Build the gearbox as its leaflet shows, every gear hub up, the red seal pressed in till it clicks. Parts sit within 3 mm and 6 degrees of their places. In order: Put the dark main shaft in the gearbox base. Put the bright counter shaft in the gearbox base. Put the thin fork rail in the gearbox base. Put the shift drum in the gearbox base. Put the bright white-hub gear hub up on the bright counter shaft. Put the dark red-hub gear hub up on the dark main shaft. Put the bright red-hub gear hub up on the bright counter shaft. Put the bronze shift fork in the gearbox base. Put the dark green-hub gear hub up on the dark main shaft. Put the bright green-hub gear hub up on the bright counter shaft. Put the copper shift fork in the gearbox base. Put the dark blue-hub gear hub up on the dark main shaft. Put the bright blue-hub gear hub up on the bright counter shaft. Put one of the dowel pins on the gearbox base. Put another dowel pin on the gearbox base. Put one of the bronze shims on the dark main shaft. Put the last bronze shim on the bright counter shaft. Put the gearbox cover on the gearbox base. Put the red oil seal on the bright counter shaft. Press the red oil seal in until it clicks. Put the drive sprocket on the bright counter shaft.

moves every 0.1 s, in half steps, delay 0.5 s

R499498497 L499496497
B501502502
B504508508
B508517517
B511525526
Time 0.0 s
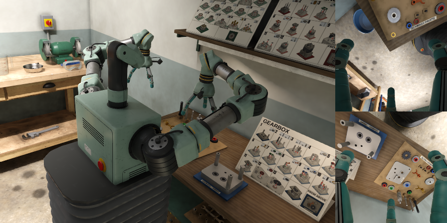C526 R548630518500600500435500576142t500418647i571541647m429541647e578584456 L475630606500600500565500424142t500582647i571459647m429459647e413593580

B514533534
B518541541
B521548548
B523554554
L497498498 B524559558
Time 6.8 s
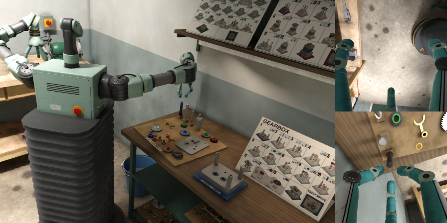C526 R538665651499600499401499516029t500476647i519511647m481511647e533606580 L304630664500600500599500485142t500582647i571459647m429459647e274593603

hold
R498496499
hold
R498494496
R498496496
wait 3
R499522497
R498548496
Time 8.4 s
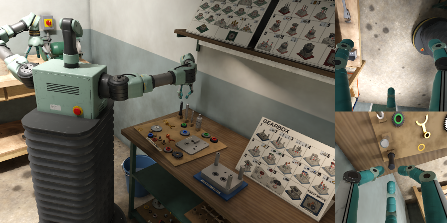C526 R539668651500600500401500516031t500476647i520512647m480512647e533607580 L304630664500600500599500485142t500582647i571459647m429459647e274593603

hold
hold
hold
hold
Rt500505500i495497500m505497500
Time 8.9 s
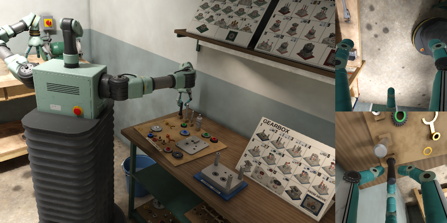C526 R538681651500600500401500516031t500476647i520512647m480512647e533614581 L304630664500600500599500485142t500582647i571459647m429459647e274593603

hold
Rt500505500i495497500m505497500
Rt500505500i495497500m505497500
Rt500505500i495497500m505497500
Rt500505500i495497500m505497500
Rt500503500i499499499m501499499
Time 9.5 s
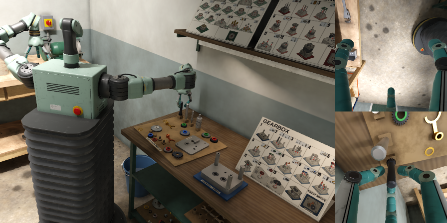C526 R538683651500600501401500516026t500479647i518511647m482511647e533615580 L304630664500600500599500485142t500582647i571459647m429459647e274593603

Rt500505498i493496496m507496496
Rt500509495i487492492m514492492
Rt500513493i482490489m518490489
R499494497t500512493
R499490497
R499476497
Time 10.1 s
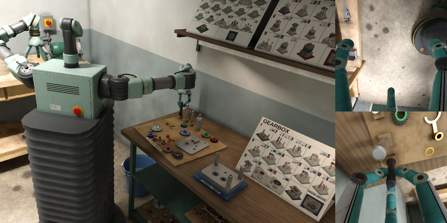C526 R538682651500600501401500516014t500485647i513508648m487508648e533615580 L304630664500600500599500485142t500582647i571459647m429459647e274593603

R499456497
R499438497
R498424496
R492428482
R482444455
R476464435
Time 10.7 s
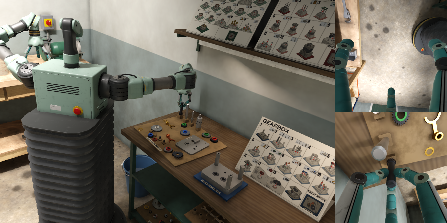C526 R538682651500600500401500516011t500486646i512507647m488507647e533614580 L304630664500600500599500485142t500582647i571459647m429459647e274593603

R475480428
R480488439
hold
hold
hold
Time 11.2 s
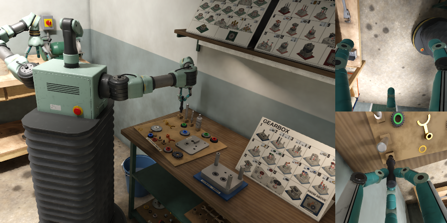C526 R538671649500600501401500516011t500486646i512507647m488507647e535609577 L304630664500600500599500485142t500582647i571459647m429459647e274593603

R498496496
hold
hold
R507494469500502500500
R513490438
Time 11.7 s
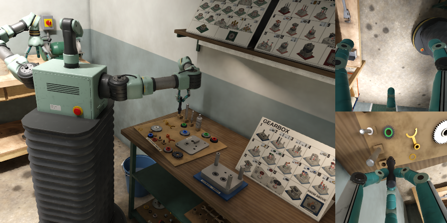C526 R535669639500600501401500516011t500486646i512507647m488507647e539609568 L304630663500600500599500485142t500582647i571459647m429459647e274593603

R524488400500504500500
R527484375
R530484358499504502500
R529484352499504502500
R527484351499504502500
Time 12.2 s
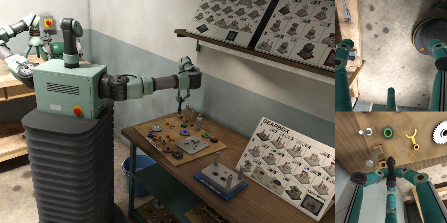C526 R534669639500600501401500516011t500486646i512507647m488507647e539609567 L304630664500600500599500485142t500582647i571459647m429459647e274593603

R526484353498504499500
R525484350498504499500
R524482349498504499500
R524484349499506502500e478546371
R524484349e472542374
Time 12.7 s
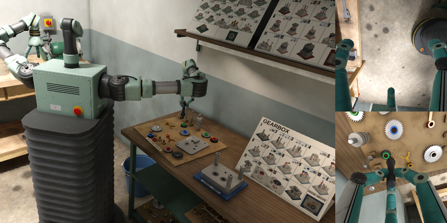C526 R540667617500600501402500518011t500486646i512507647m488507647e544611546 L304630663500600500599500485142t500582647i571459647m429459647e274593603

R524484352499504502500e465538375
R524484352497504501500
R527484351498504499500
R530482351498504499500e443490376
R533482350498504499500e439484383
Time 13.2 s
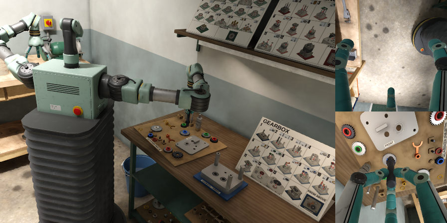C526 R545664589500600500402500521011t500486646i512507647m488507647e544617519 L305630664500600500599500485142t500582647i571459647m429459647e275593603

R534482351498504499500
R538482353498506499500
R541482355
R546482355500504500500
R549482357500504500500e438476431
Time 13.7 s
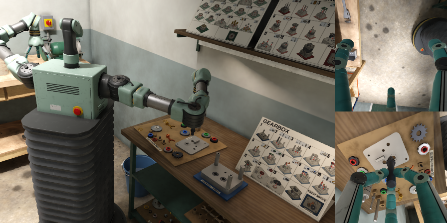C526 R550662561499600500403499524011t500486646i512507647m488507647e535622494 L305630664500600500599500485142t500582647i571459647m429459647e275593604

R553484359500504500500
R557486364500504500500
R557492371498504499500
R558502381498504499500
R547522407498504499500
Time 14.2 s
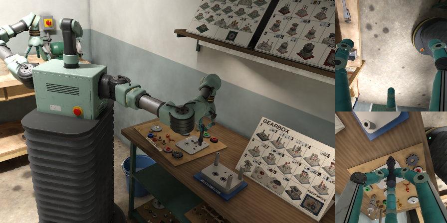C526 R557660533499600500404499527011t500486646i512507647m488507647e522618475 L305630664500600500599500485142t500582647i571459647m429459647e275593604

R535544432e492524493 Le500500500
R521560461
R509562480
R502546492
hold
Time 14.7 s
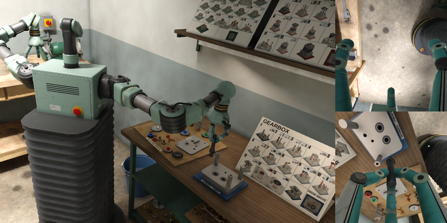C526 R568658508499600500404499529011t500486646i512507647m488507647e514613466 L305630664500600500599500485142t500582647i571459647m429459647e275593604

R497508498
hold
hold
hold
R502504497
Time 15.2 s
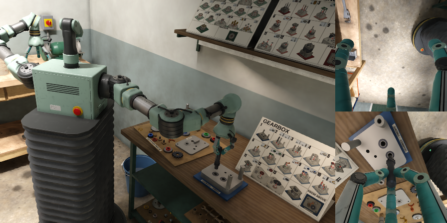C526 R573668500499600500405499530011t500486646i512507647m488507647e513619466 L305630664500600500599500485142t500582647i571459647m429459647e275593604

R503512495
R503520495
R502524497
R501524498
R498526499
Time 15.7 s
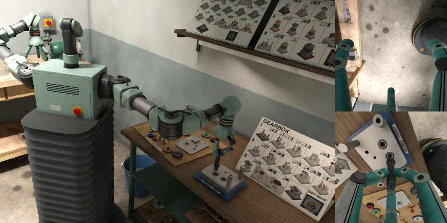C526 R573670500499600500405499530011t500486646i512507647m488507647e513620465 L305630664500600500599500485142t500582647i571459647m429459647e275593604

R498524499
R498526499
R499526497
R499524497
R499518497
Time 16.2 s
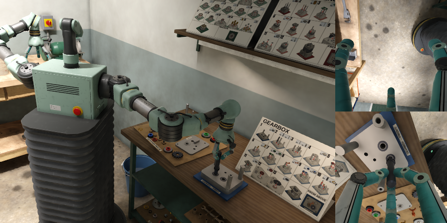C526 R573674499499600500405499530011t500486646i512507647m488507647e513622466 L305630664500600500599500485142t500582647i571459647m429459647e275593604

hold
hold
R497498498
hold
hold
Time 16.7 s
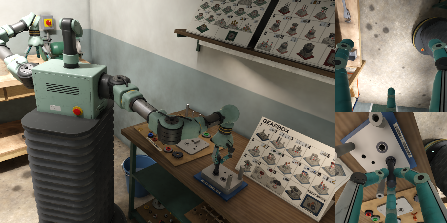C526 R573680499499600500405499530011t500486646i512507647m488507647e513625466 L305630664500600500599500485142t500582647i571459647m429459647e275593604

Rt500509496i487494493m512492493
R498496499500498500500t500503499i495498498m504497498
Rt500499500i501500500m499500500
R498496499500500500500t500498500i502501500m498501500
R498492499t500497499i503501499m498502499e502502501
R499486497t500496499i503502499m497502499e502498501
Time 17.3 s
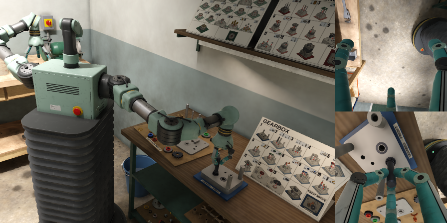C526 R573681499499600500405499530011t500486646i512507647m488507647e512626466 L305630664500600500599500485142t500582647i571459647m429459647e275593604

R499462497t500493500i507504500m494504500e503482499
R499436502e506466501
R495414516
R490410536
R485424570
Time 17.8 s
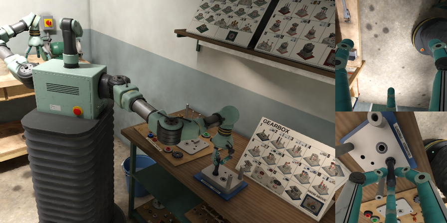C526 R573681499499600500405499530017t500484646i514508647m486508647e512626466 L305630664500600500599500485142t500582647i571459647m429459647e275593604

R479446603
R474468631e547498546
R471482645e556508558
R469490651e560518568
R468492653
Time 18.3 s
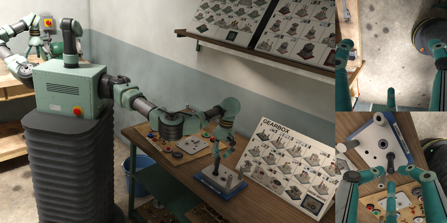C526 R573672500499600500405499530031t500477646i520512647m480512647e513620466 L305630664500600500599500485142t500582647i571459647m429459647e275593604

R467492655
R467492655
R467492655e564508605
R467494655
R467492655
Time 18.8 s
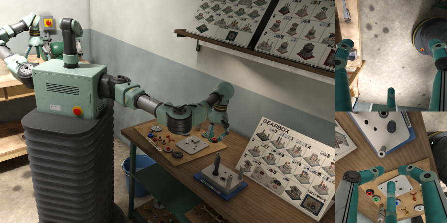C526 R569663524499600499405500530031t500477646i521512647m480512647e522618474 L304630664500600500599500485142t500582647i571459647m429459647e275593604

R467492655
R466492656
R467492655
R466492656
R467492655
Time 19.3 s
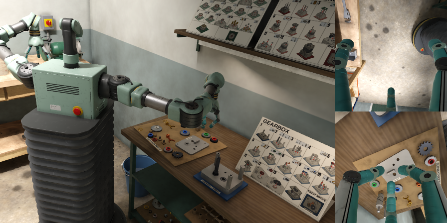C526 R564662551499600499405499530031t500477646i521512647m480512647e534620492 L305630664500600500599500485142t500582647i571459647m429459647e275593604

R466494656
R467494655501500498500
R465494654e494472652
R465494654
R467494650
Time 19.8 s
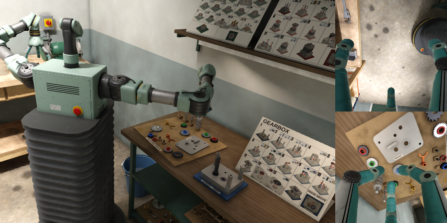C526 R557661584499600499405499530031t500477646i521512647m480512647e543616517 L305630664500600500599500485142t500582647i571459647m429459647e275593604

R469498644
R474506624
R477514598
R484514563
hold
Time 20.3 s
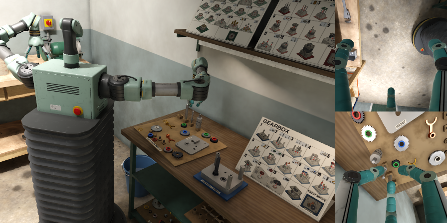C526 R552661611499600499405500530031t500477646i521512647m480512647e545611545 L305630664500600500599500485142t500582647i571459647m429459647e275593603

R497502512
hold
hold
hold
R498516499
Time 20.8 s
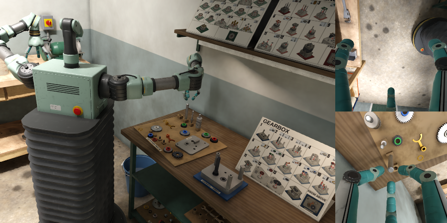C526 R547662637499600499405500530031t500477646i521512647m480512647e539609567 L304630664500600500599500485142t500582647i571459647m429459647e275593603

R498536499501498498500
R498552499
R500558500
R500558500
R498556499
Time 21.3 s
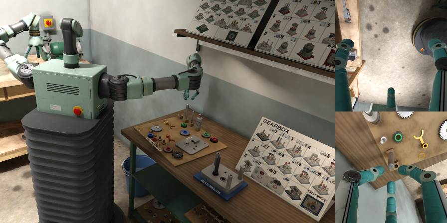C526 R547663639500600499405500530031t500477646i521512647m480512647e539609569 L304630664500600500599500485142t500582647i571459647m429459647e274593603

R499552497
R499548497
R499534497
hold
hold
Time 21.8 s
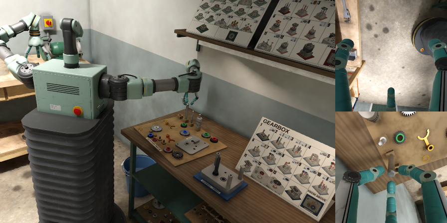C526 R547673639500600500404500529031t500477646i521512647m480512647e539614569 L304630664500600500599500485142t500582647i571459647m429459647e274593603

hold
hold
Rt500504500i496498500m504498500
Ri495497500m505497500
Rt500504500
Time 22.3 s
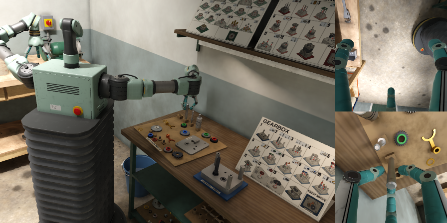C526 R547681639500600500404501530031t500477646i521512647m480512647e539618569 L304630664500600500599500485142t500582647i571459647m429459647e275593603

Rt500504501i495497500m505497500
Rt500504501i495497500m505497500
Rt500505500i495497500m505497500
Rt500506500i495497500m505497500
Rt500502499i498499499m502499499
Rt500506497i492496495m508495495
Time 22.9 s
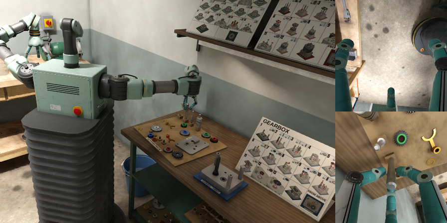C526 R547681639500600500404500530022t500481646i516509647m484509647e539618569 L304630664500600500599500485142t500582647i571459647m429459647e274593603

Rt500511494i486492491m514491491
Rt500514493i482490489m518490489
R499492497
R499484497i484491490
R499462497
R497442494
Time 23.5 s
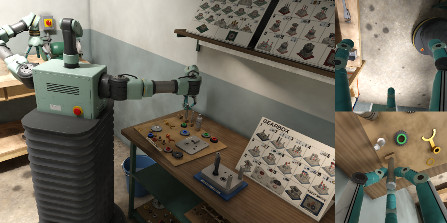C526 R547681639500600500404500530013t500485647i513507647m488507647e539618569 L304630664500600500599500485142t500582647i571459647m429459647e274593603

R490428478
R484428456
R477444436
R474466427
R479482441
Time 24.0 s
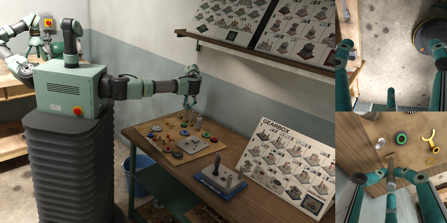C526 R547678639500600500404500530011t500486647i512507646m489507647e539617569 L305630664500600500599500485142t500582647i571459647m429459647e275593603

R487492462
hold
hold
hold
hold
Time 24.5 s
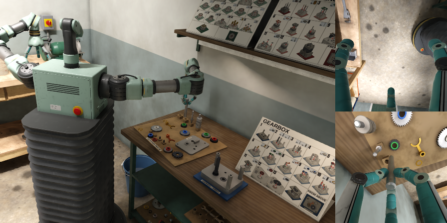C526 R544668630501600500404501530011t500486647i512507646m489507647e542613561 L304630664500600500599500485142t500582647i571459647m429459647e274593603

hold
hold
R507490469
R517486440
R530478402
R539472379
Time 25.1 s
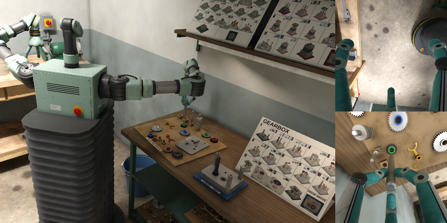C526 R543668627500600500404500530011t500486647i512507646m489507647e543613557 L305630664500600500599500485142t500582647i571459647m429459647e275593603

R545470364
R548470359
R551470358
R551470358
R551470358
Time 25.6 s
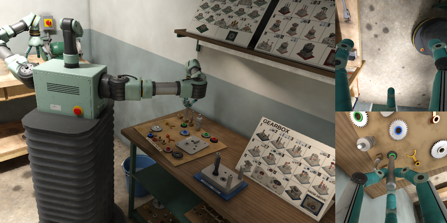C526 R545667619501600500404501530011t500486647i512507646m489507647e544613550 L304630664500600500599500485142t500582647i571459647m429459647e275593603

R551468358e479516390
R553468359e476514395
R553468359
R551470358
R552470356
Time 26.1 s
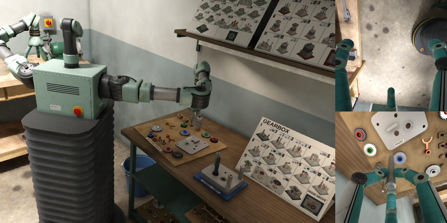C526 R554662595500600500404500530011t500486647i512507646m489507647e545615526 L305630664500600500599500485142t500582647i571459647m429459647e275593603

R550470355
R547470356e454462408
R544472354e453458414
R542472353
R539476351
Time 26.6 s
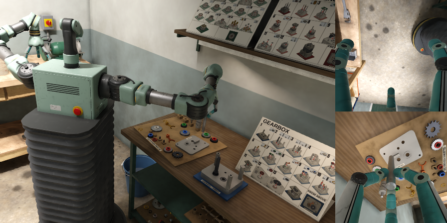C526 R565656566500600500404500529011t500486647i512507646m489507647e540617505 L305630664500600500599500485142t500582647i571459647m429459647e275593604

R536476352
R530482351501502498500
R526488348e453482442
R520498347e452490444
R515508349e453496449
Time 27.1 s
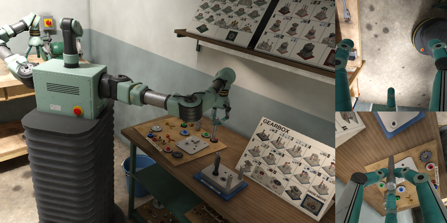C526 R574652538500600500404500530011t500486647i512507646m489507647e532611487 L305630664500600500599500485142t500582647i571459647m429459647e275593604

R509526359e456508453
R505544378e461524461
R501562412
R500574449
R498576476
